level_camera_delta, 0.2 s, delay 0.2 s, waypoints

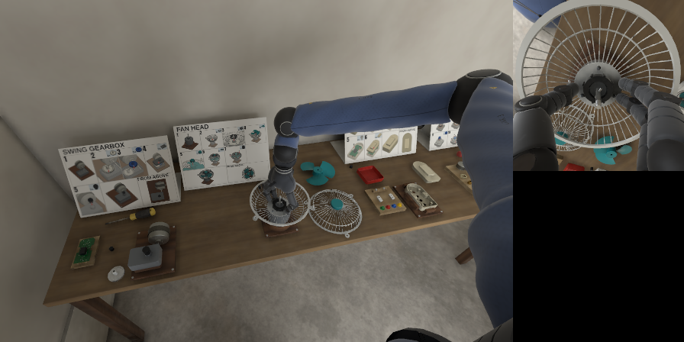R 87 759 588, -1 100 1, -63 -1 77, 67, tips 0 -45 177, 15 44 178, -15 44 179. Base. Camera 888, 0 71 71, 100 0 0

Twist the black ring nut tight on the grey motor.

R501501501500451500501i500500500m500500500 B500500500
